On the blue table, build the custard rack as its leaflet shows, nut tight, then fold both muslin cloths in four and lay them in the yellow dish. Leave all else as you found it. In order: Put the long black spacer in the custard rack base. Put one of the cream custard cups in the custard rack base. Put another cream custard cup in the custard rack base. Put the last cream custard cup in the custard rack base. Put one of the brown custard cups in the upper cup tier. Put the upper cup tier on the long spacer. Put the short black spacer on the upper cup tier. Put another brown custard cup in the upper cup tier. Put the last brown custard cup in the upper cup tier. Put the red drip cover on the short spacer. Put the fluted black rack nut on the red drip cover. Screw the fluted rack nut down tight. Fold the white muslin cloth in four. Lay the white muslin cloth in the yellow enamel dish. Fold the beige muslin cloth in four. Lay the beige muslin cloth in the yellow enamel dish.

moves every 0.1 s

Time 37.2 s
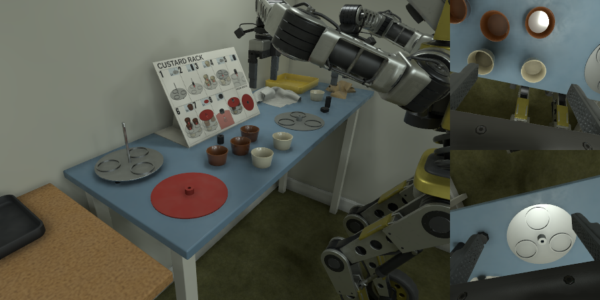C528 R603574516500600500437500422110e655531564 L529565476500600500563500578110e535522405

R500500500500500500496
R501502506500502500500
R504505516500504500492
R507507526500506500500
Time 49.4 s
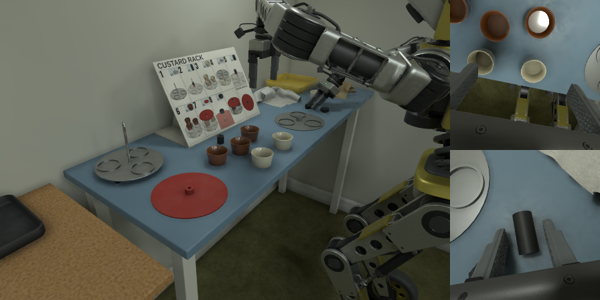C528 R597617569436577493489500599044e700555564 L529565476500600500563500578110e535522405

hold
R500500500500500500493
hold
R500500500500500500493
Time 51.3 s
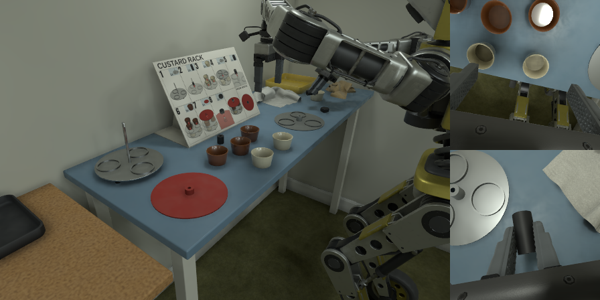C528 R595601567442581490479496598021e698551565 L533567473500600500561500579110e535522402

R496491495506487491500 L505503494500499500500
R495491494506487491500 L505503494
R495491494506486492500 L506503495500499500500
R495491494506486492500 L506503495500498500500
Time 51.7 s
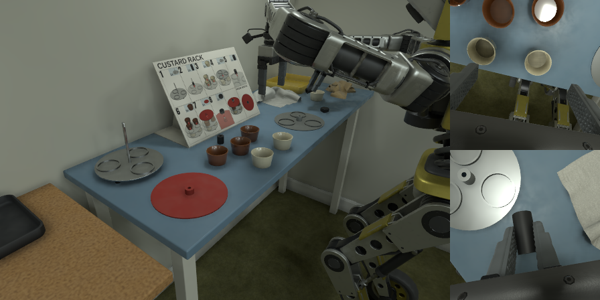C528 R593596564458590487456492589021e688549567 L535569471500600500560500580110e535523399

R495491494506487491500e476490503 L505503495
R495491494506487491500e477488502 L505503495
R495491494506487491500e476490501 L505503495500499499500e501501495
R495491494506487491500 L506502495
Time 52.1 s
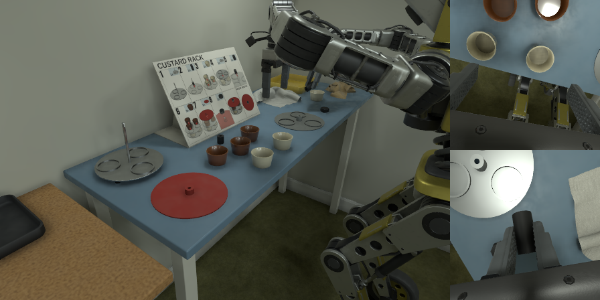C528 R591592562473596488438492578021e678545568 L537570468500600500558500581110e535524397

R495491494506487492500 L506502494500499500500
R495492495506487492500 L505504494
R494490495506487491500 L505503495500499500500
R494491494506487491500 L506503495500499500500
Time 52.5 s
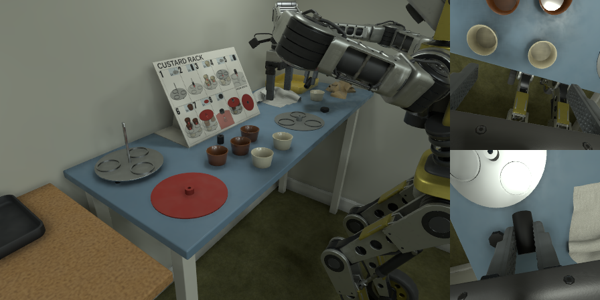C528 R589588559488599493422495563021e667541568 L540571466500600500557500582110e535524394

R495491494506487492500 L506503494500499500500
R495492495506487492500 L506503495500499500500
R494493496508487495500 L505503495500498500500
R492493497510487499500 L505503495
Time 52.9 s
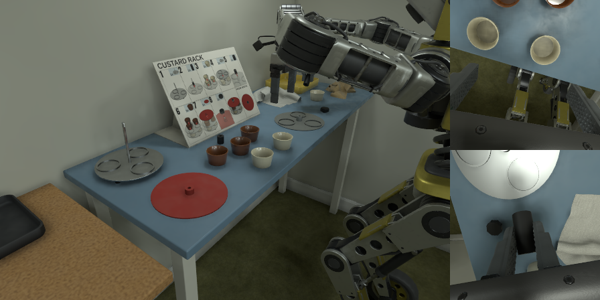C528 R586585557499600500412499548021e657538566 L542572464500600500556500583110e535525392

R493493497511487501500 L506503495
R493493497511487501500 L506503495500499500500
R492494497510487501500 L505502495
R492494497510487501500 L505502494500499500500
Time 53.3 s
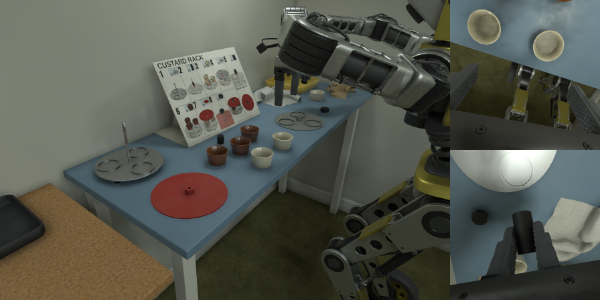C528 R583581556496598518404492526021e654535565 L545574461500600500554500584110e536526390

R492494497511487502500 L506503494
R492494496511487502500 L506503495500499500500
R492494496511487501500 L505503495
R491494497511487501500 L505503495500499500500
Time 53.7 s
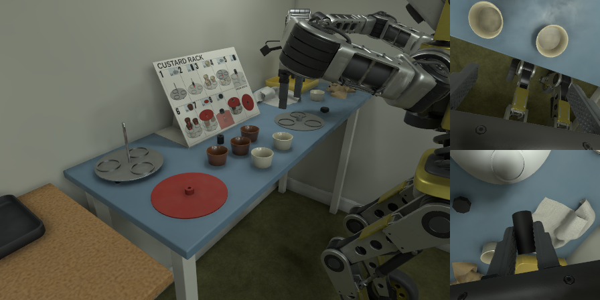C528 R579579554489594533401487504021e651532563 L547575459500600500553500585110e536526388

R491494496510487501500 L505503495
R491494496510487501500 L506503495500499500500
R491494496511487501500 L506503494
R491493496511488502500 L505503494500499499500
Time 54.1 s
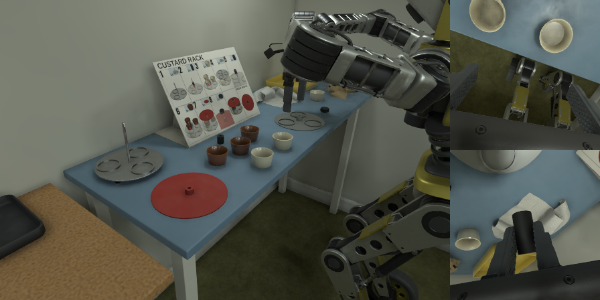C528 R575576552480587545402487482021e649530562 L550576456500600500552500585110e536527386

R491493496511488502500 L505503495500498499500
R491494496511487501500e498492497 L506503495
R491494495510487501500 L506503495500499500500
R491493495510487501500 L505502495
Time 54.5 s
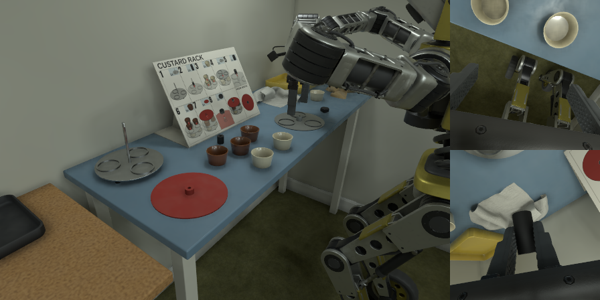C528 R571573550469578554408490462021e648527561 L552578454500600500550500587110e537528384

R491493495511487501500 L505503495500499500500
R491493495511487501500 L506503495
R491494495509488501500 L505503495499499500500e502497496
R493495496508490501500 L504502496
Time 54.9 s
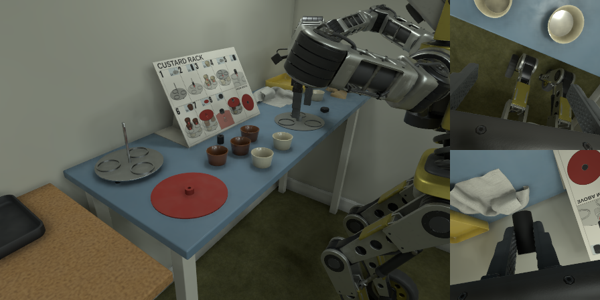C528 R567570548457569558418496443021e648526560 L554579452500600500549500587110e537528382

R495496497506493501500 L504501497
R496497498504495501500 L502501497500499500500
hold
R500500500501499500500 L500500500
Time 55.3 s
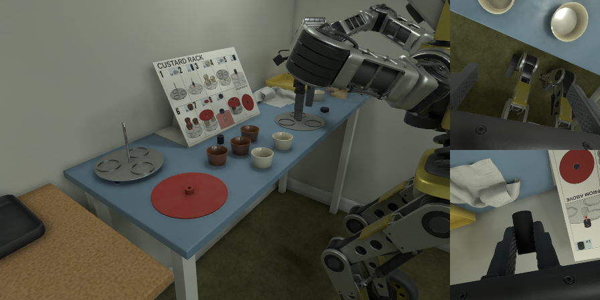C528 R565569547451565559423500437021e648525560 L555579451500600500548500588110e538528381

hold
hold
B500500501
B500500508
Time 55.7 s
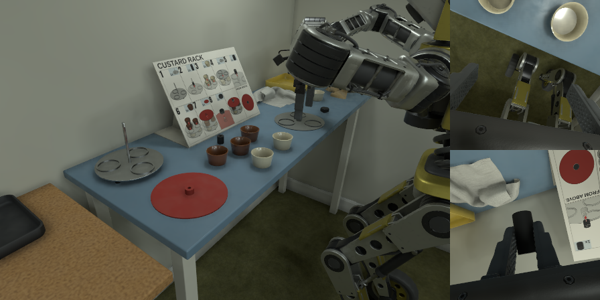C528 R565569547451564559423500436021e648525560 L555579450500600500548500588110e538528381

B500500520
R499500499 L500500499 B500500535
B500500548
L500500499 B500500558
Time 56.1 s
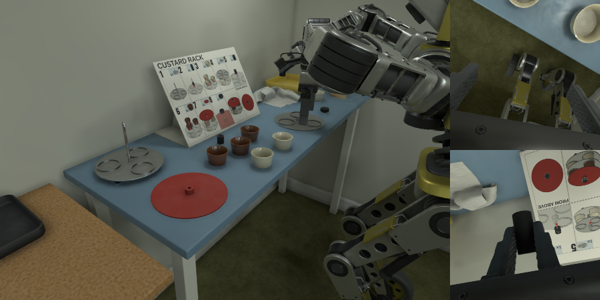C528 R553569536444564553431500427021e636525559 L555579439500600500537500593110e544528370

R500499499 B500500566
B500500570
R499500499 B500500571
B500500569
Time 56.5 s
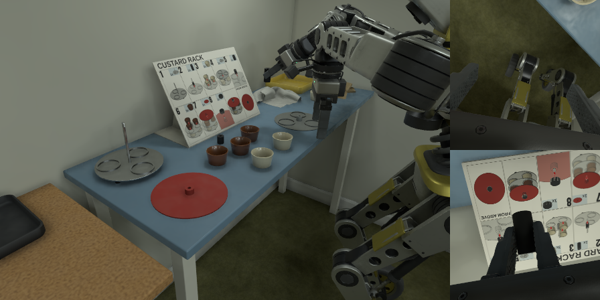C528 R537569516436564541446500416021e612525553 L558579422500600500519500598110e562528350

B500500564
B500500556
R501500501 B500500545
B500500532
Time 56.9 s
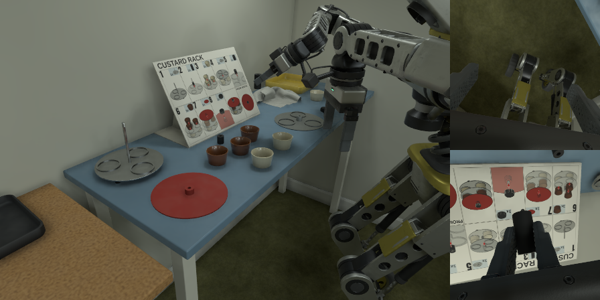C528 R525569494429564529463500407021e593525545 L563579405500600500500500600110e580528336

B500500518
R500499501
R500500502 L500500501
R500500501
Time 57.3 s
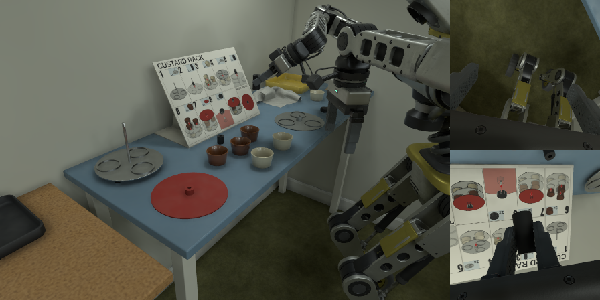C528 R524569492428564527465500406021e590525544 L564579404500600500498500600110e583528334

hold
hold
B500500502
B500500508
B500500518
